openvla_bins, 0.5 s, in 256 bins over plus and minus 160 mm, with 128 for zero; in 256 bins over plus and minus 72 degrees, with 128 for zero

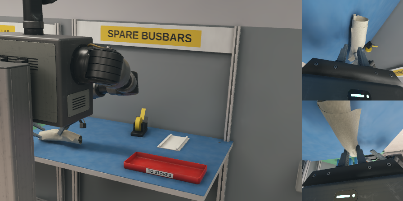R -447 156 1678, -53 71 46, -40 27 -87, 22. L -548 160 1654, 64 48 60, 29 -87 39, 30. Base. Camera 1514, 4 -97 -23

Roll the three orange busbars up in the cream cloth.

136 144 155 129 128 127 27 126 127 129 128 128 128 69 128 128 128
